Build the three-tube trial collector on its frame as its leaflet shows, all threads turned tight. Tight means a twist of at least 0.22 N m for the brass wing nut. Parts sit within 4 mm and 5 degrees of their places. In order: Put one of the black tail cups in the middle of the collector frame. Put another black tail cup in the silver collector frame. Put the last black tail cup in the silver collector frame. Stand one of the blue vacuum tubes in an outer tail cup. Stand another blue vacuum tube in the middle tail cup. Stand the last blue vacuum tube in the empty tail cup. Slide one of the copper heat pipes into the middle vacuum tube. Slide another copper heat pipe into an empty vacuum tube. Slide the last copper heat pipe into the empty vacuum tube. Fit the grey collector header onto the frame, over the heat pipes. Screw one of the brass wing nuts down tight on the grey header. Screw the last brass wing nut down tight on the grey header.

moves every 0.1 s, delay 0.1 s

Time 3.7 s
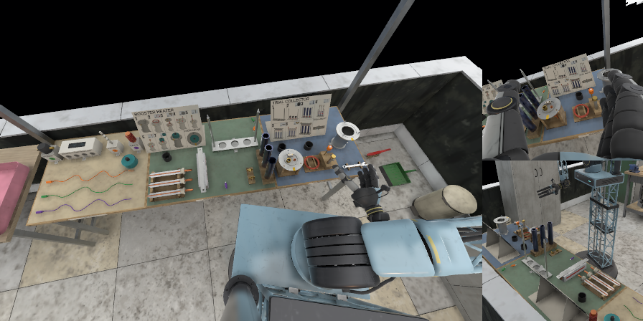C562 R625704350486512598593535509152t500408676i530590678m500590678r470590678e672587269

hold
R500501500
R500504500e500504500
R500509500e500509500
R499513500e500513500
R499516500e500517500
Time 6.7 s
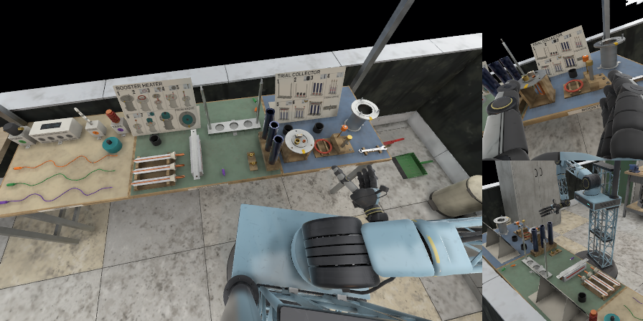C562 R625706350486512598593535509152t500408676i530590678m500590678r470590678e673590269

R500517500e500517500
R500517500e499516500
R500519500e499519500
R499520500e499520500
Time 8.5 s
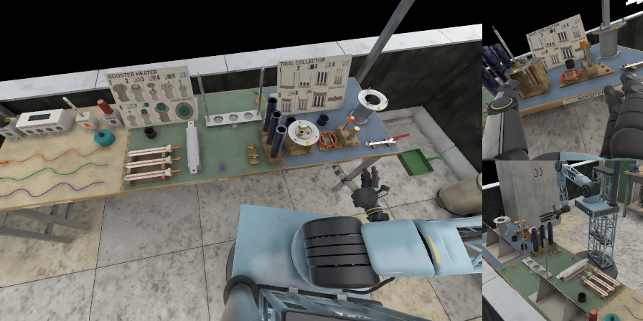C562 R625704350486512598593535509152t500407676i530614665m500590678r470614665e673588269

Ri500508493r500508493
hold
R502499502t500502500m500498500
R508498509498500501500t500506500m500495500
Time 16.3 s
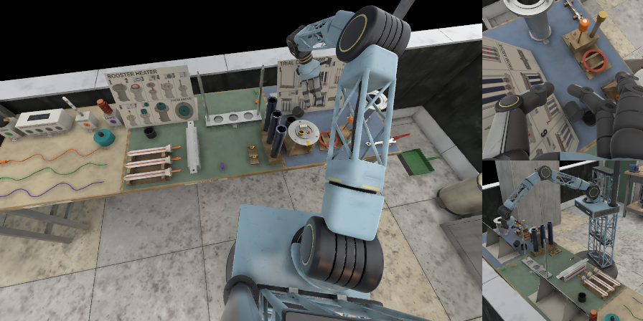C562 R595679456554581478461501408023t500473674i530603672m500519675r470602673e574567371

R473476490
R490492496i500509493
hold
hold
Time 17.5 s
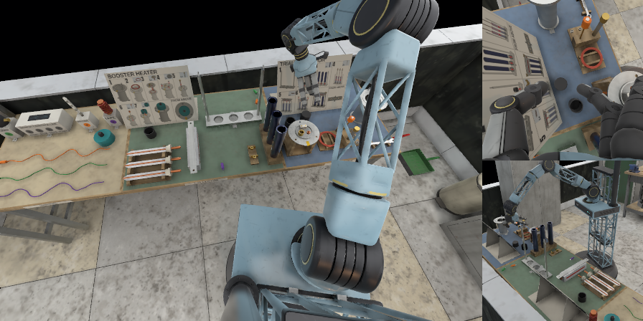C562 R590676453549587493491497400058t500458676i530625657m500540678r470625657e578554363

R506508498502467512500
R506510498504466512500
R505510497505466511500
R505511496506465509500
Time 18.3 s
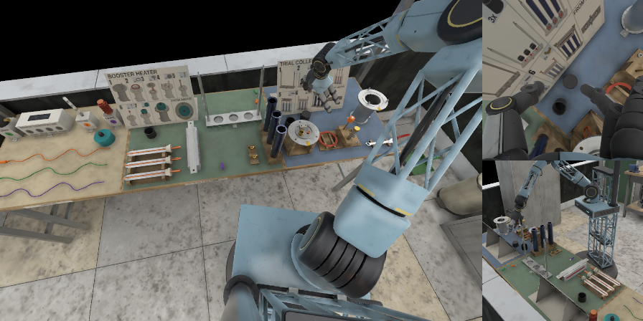C562 R593685452513591539579515440067t500454676i530625657m500544678r470625657e607545342

R505514496511469498500
R504513497509474497500
R503510498507480497500
R503509498505484497500
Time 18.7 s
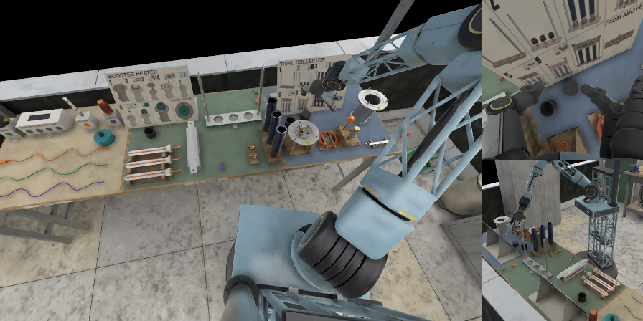C562 R595690451498585553596517477067t500454676i530625657m500544678r470625657e613546339

R503510497505485497500
R504514496506484496500
R507516496507482495500
R507517496508481495500
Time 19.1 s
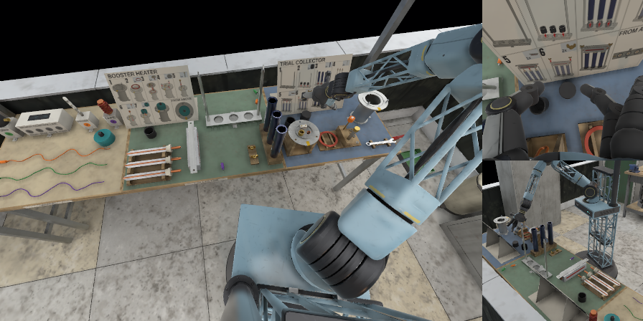C562 R596696450490581558599511502067t500454676i530625657m500544678r470625657e627555336

R506518495509481496500
R507520494510482498500
R508521493511483499500
R505521492511485499500
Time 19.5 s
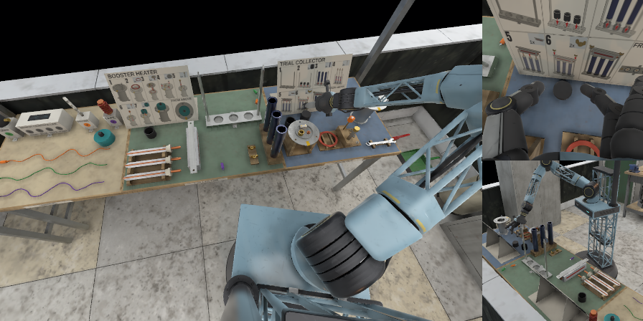C562 R598704448477574564596504529067t500454676i530625657m500544678r470625657e648574326

R502519491509487499500
R500511494506493500500
hold
hold
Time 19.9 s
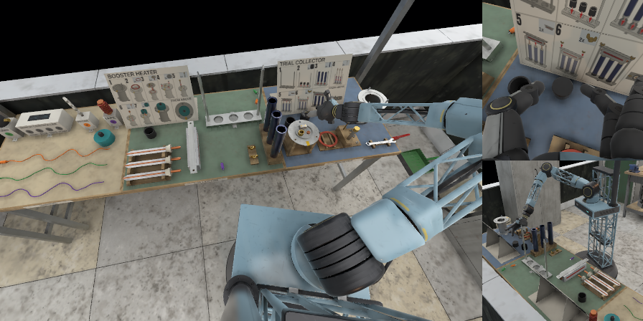C562 R598709445471568567591500541067t500454676i530625657m500544678r470625657e658589319

hold
R499511503
R499521505
R498527507
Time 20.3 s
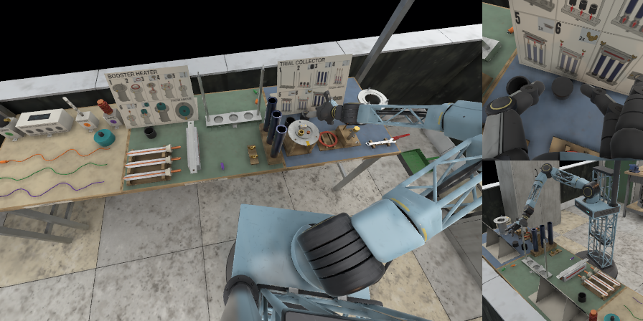C562 R598713446470568567591500540067t500454676i530625657m500544678r470625657e659593321

R497526508
R496523508500500500500
R497520507
R499511504
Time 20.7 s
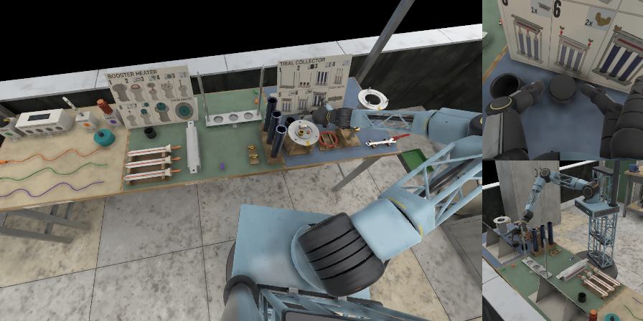C562 R597723450470568567591500541067t500454676i530625657m500544678r470625657e659603324

R499504501500500500500
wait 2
Rt500502500m500498500
Rt500506500m500495500
Rt500509500m500491500
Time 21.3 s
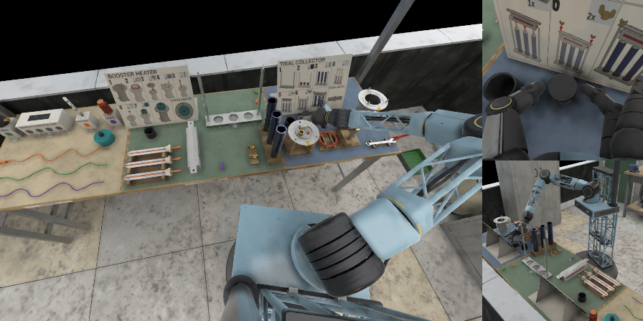C562 R597724450470568567591500541066t500454676i530625657m500543678r470625657e659604325

Rt500501500m500499500
Rt500506499i500499501m500491499r500497502
Rt500502500i500500499m500499500r500500501
Rt500506500m500495500
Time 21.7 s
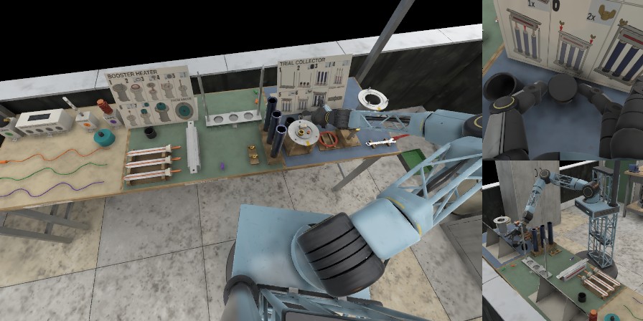C562 R597724450470568567591500541054t500460676i530624657m500537678r470623658e659604325

Rt500505499i500500499m500493499r500501500
Rt500512497i500499501m500482495r500495504
Rt500517495i500496503m500472491r500493506
Rt500515496i500494505m500475493r500493506
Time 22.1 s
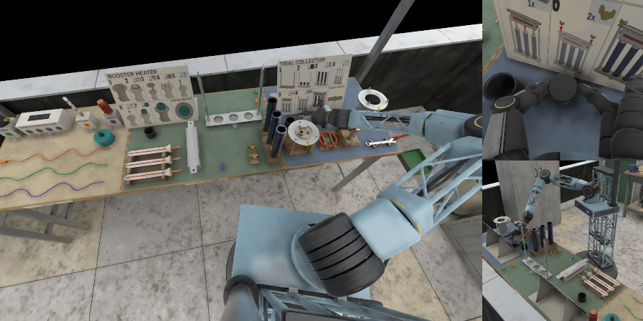C562 R597724450470568567591500541050t500462676i530619662m500536678r470622659e659604325

Rt500515496i500493506r500492506
Rt500514497i500495504m500477494r500492506
Ri500496503m500478494r500492506
Rt500513497i500496503m500479495r500492505
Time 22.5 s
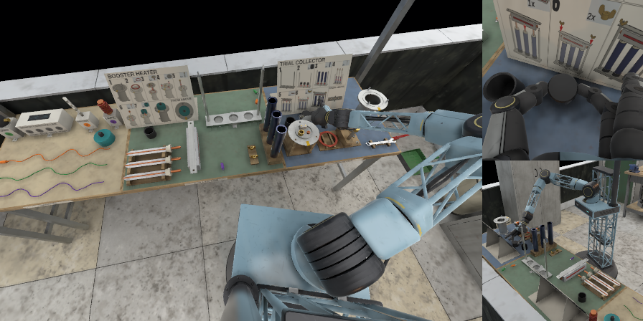C562 R597724450470568567591500541049t500463676i530611668m500535678r470613666e659604325

R500497500i500497502r500492505
R499485502498500500500r500492505
R498471503497500500500t500512497m500479495r500492504
R494466505496500499500
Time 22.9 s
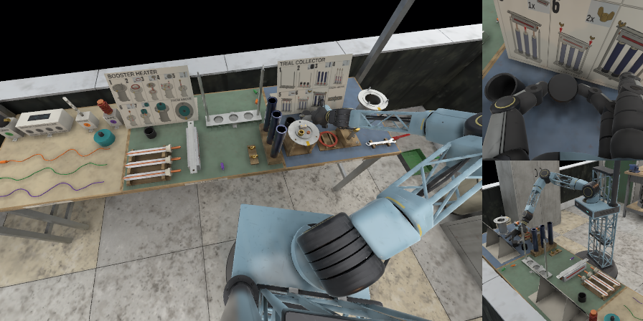C562 R596720451470569566591501541049t500463676i530607671m500536678r470604672e655595327

R492469504494501499500m500480495
R489470505493501499500i500499500r500496502
R488470504493500499500r500496502
R486470502493500499500i500498501m500481495
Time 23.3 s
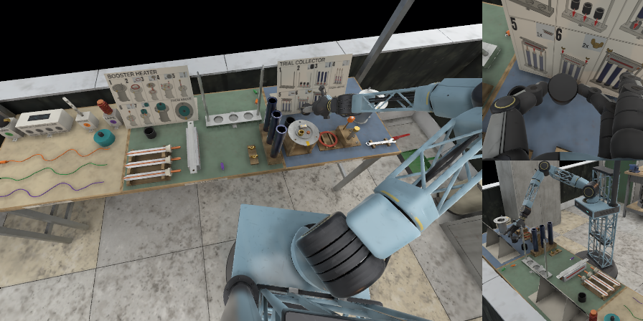C562 R593707452471574561592503539049t500463676i530606671m500536678r470598675e639571335

R483471501493501499500i500495502
R480471500492501499500
R478471500492501498500t500511498i500495503m500480495e431452516
R477470500491501498500i500494503e434458511
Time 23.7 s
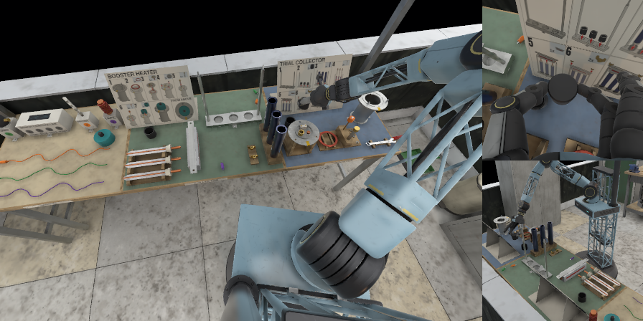C562 R586695453472580553592507538049t500463676i530601673m500536678r470595676e614550342

R476470497491501498500e437464506
R473469497491501498500i500497501e439467502
R469466496490501498500i500498501m500481495e441471499
R466464496488501497500e447474496
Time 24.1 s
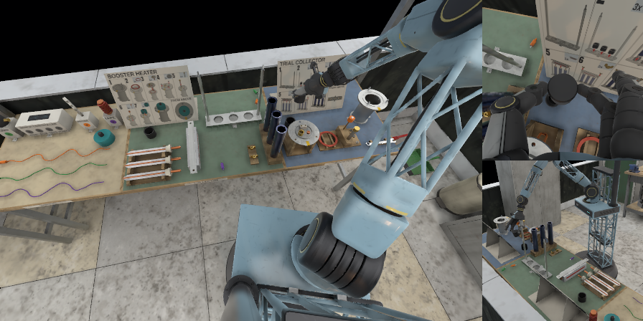C562 R575682452475586544593509535049t500462676i530596676m500535678r470595676e590536343

R462462494487502497500e453477493
R459460493487502497500e460481492
R456461491486502497500e459484492
R453463490486502496500e457487494
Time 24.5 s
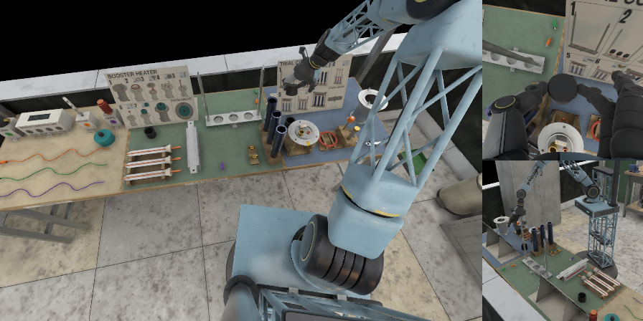C562 R559665449479593529594512530049t500462676i530596676m500535678r470595676e572527339

R449466487485502496500
R445471483484502496500
R442479479484502496500
R438489476484502496500
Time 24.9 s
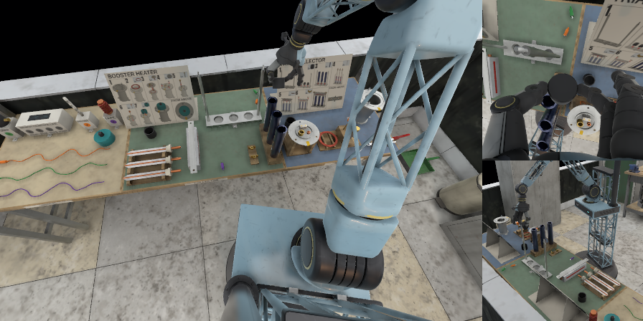C562 R537652442484598509596513524049t500462676i530596676m500535678r470595676e555524337

R437498474484502496500
R438506474483502496500
R439514475483502495500
R440523478483502495500
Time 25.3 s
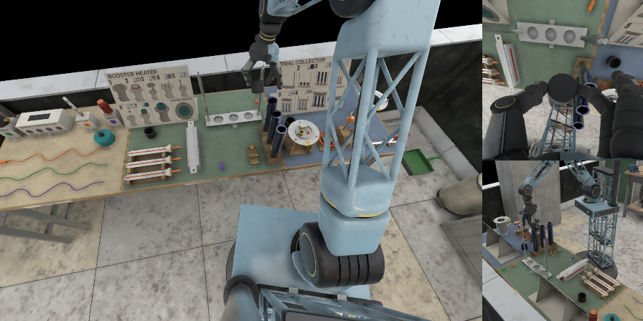C562 R511651431490599487598512517049t500462676i530596676m500535678r470595676e540528342

R444533480483503495500
R454544483483503495500
R466554485483502495500e475550538
R478562486485502496500e481553537
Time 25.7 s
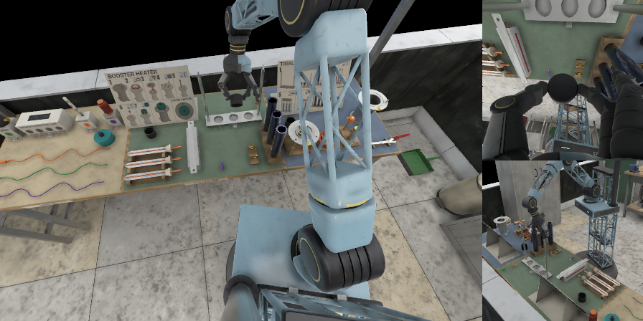C562 R490666422497593464599507511049t500462676i530596676m500535678r470595676e527546357

R487566487487502496500e484554534
R493566488489502496500
R497566490490502496500
R499565492492501497500
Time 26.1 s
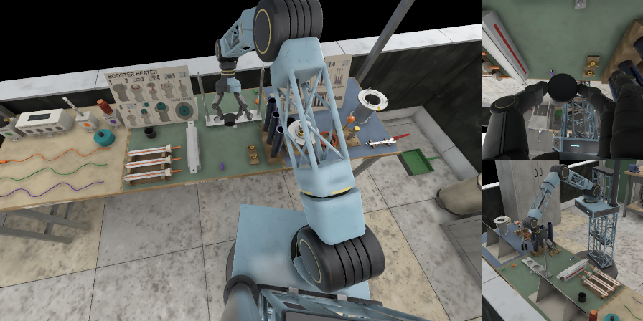C562 R484693416502585447600502507049t500462676i530596676m500535678r470595676e520569370

R500558494494501498500
R500546496497501499500
R500534498
R500526499500500500500
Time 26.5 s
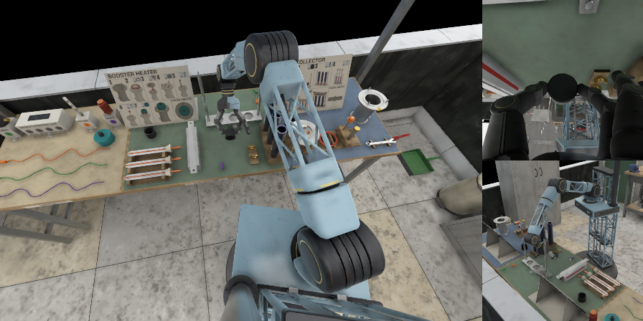C562 R484716414503580440600500505049t500462676i530596676m500535678r470595676e517587376

R500521500
R500515500
R500508500
R500503500
